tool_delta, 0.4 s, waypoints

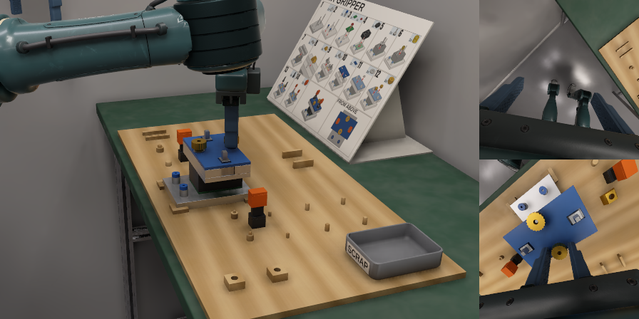R -8 375 959, 0 100 0, 2 0 100, 30. L -403 230 1251, 0 100 0, 82 0 -57, 110. Base. Camera 484, 1 40 92, 100 -1 0

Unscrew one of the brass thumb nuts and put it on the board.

R500500500499500611500 L500500500 B500500500
